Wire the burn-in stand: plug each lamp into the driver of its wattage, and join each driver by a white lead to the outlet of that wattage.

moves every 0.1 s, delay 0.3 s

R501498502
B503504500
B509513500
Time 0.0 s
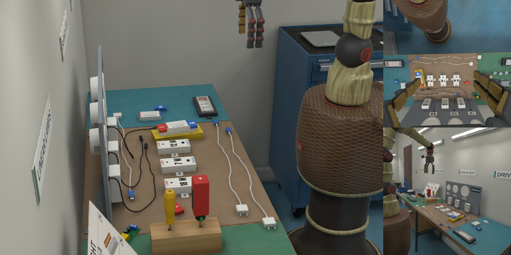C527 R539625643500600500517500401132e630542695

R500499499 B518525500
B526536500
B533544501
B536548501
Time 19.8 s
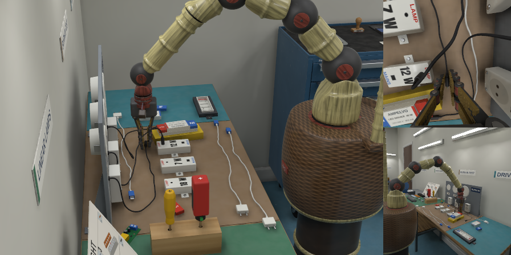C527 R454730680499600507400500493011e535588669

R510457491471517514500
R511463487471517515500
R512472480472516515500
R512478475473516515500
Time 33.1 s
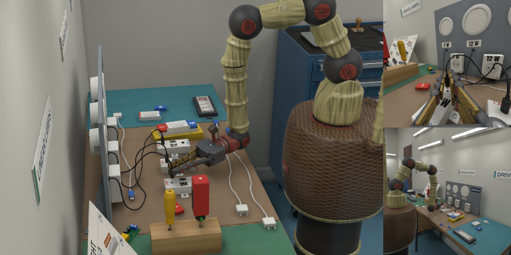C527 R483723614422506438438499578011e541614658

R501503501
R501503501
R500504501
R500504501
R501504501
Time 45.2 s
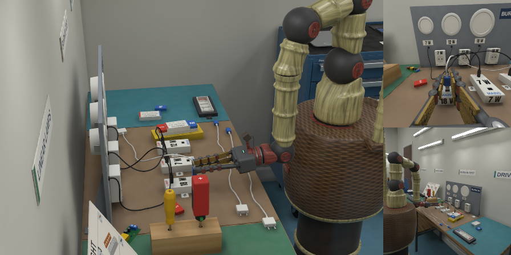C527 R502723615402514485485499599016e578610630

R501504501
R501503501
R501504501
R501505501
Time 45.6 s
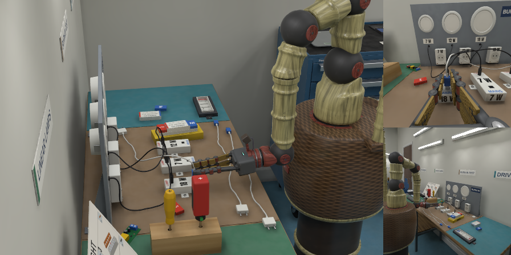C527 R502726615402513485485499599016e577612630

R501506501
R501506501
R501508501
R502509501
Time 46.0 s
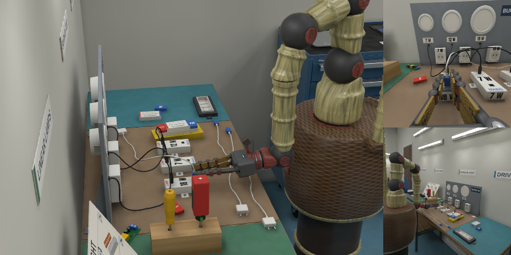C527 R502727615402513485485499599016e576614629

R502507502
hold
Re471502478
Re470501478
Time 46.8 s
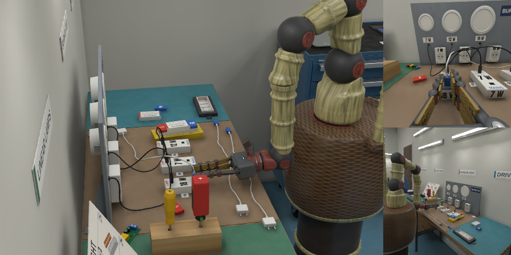C527 R502728615402512485485498599016e574616628

R501503500500500498510
R500499500
Re496494497
R501499500
R501499499500500499500
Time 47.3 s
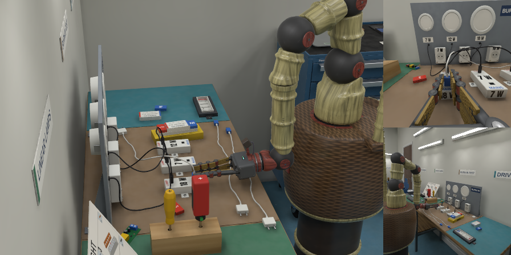C527 R502728615402513485485498599016e574615628

hold
hold
R503497503500500500505
R512491504
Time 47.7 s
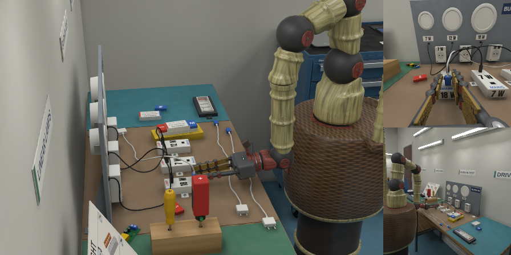C527 R502728614402514485485498599026e574614627

R523481505500500500525
R524461505
R520444505499503501500
R519439511496510503500
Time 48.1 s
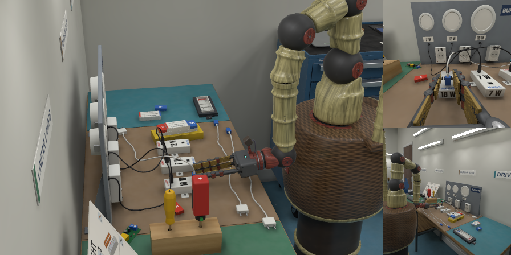C527 R507725615402514485485498599035e577611627

R522446519493519504500
R524463529490527507500
R525478537487533509500
R513490543484536510500
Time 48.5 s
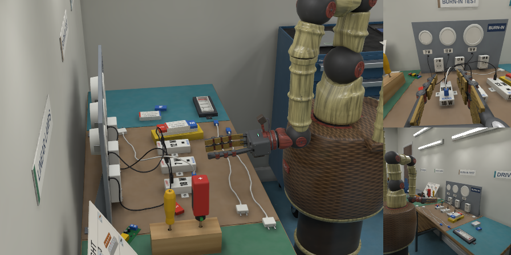C527 R516703620401512498498503600054e591591628

R497494545482536512500
R481496545481536513500
R472498542480535514500
R467497539479534515500
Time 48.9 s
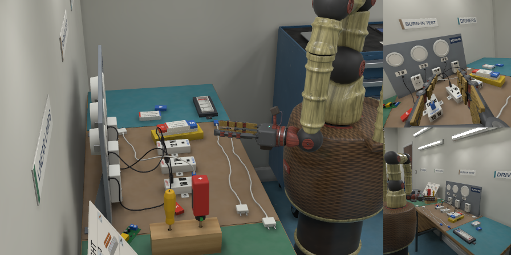C527 R521697636410503543542526587054e595592623

R466498538479532516500
R465498537478531517500
R465498537478531518500
R465497537478530519500
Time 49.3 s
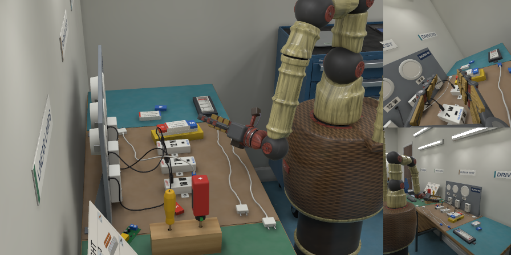C527 R508696652439505579566558548054e581597625

R465496538479529520500
R465496538479529521500
R466496538479528522500
R467496538479527522500
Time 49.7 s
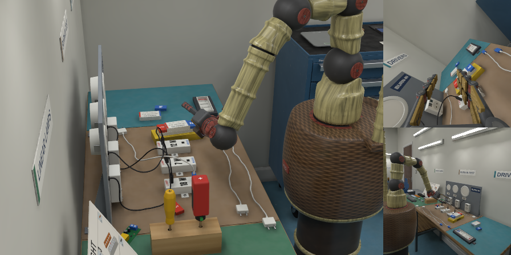C527 R493696668475520595557582498054e568599633

R468496538480527522500
R467498536480527523500
R465500534480527523500
R464504532480527523500
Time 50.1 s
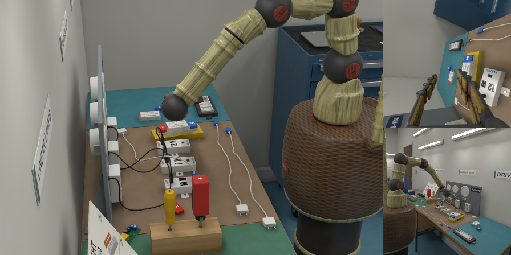C527 R479695683504544590519588456054e556600644

R464509529480527523500
R464514524480527523500
R464517519480527523500
R465520515481527523500
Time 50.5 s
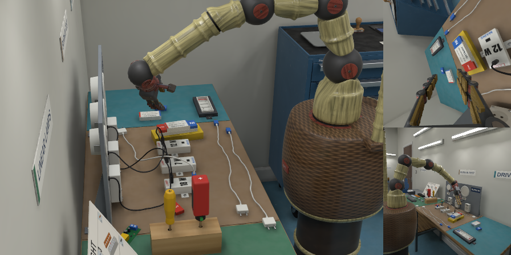C527 R464697697518571569469570436054e546602656

R465522513480527523500
R463526512480526522500
R461530512480526521500
R461539510484521517500
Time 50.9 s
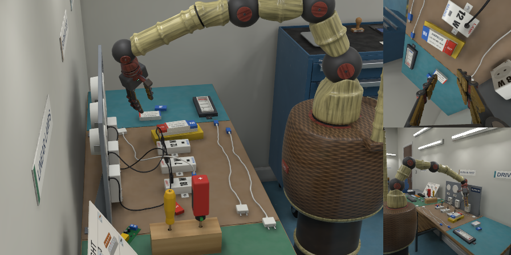C527 R448706704513591539426535443054e539608669

R463546509488515513500e477540520
R476544504493507508500
R490534501498502504500
R500518498
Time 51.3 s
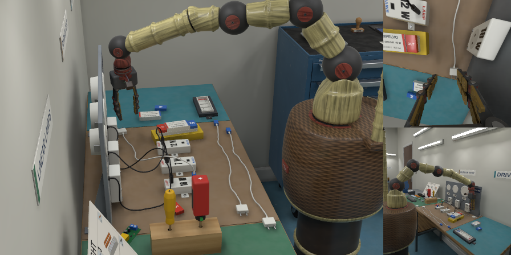C527 R431722710498599515406504465054e531621680

hold
hold
hold
hold
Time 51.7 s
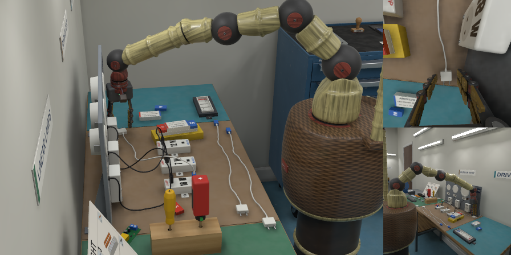C527 R428731710495599513405500467054e529626681

hold
R502499498
R503498497
R503498497
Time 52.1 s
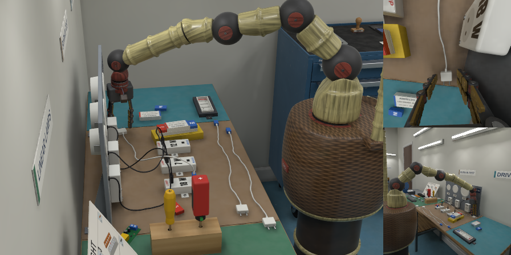C527 R428732710495599513406500467054e529626681

hold
hold
hold
R502501501500501500487
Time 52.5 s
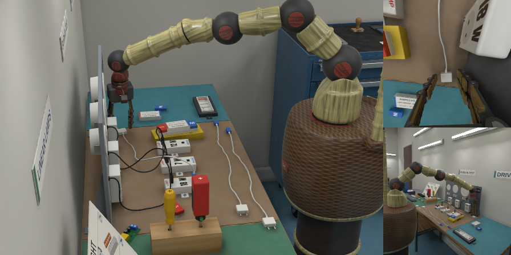C527 R429732709495599513406500467054e529626681

R502504502500502500500
R502508501
R501509500
R502508499
R502505499
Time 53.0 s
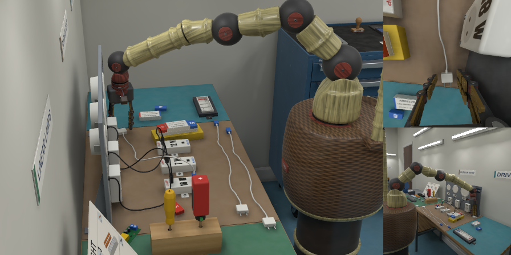C527 R429734710496599513405500469049e529628681

hold
hold
R502500499500500500460
R502500499500500500460
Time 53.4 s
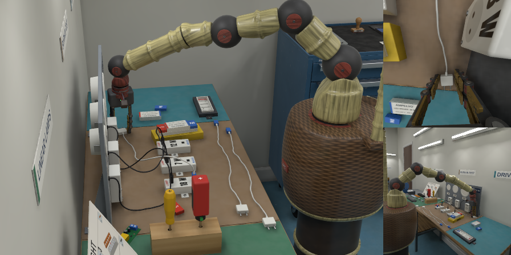C527 R429737710495599513405500469041e528629681

R502500499500500500460
hold
hold
R502500500500500499461
hold
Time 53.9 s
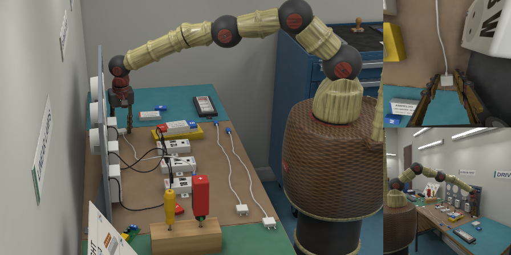C527 R429737710495599513405499469038e529629681

hold
R503500499
hold
hold
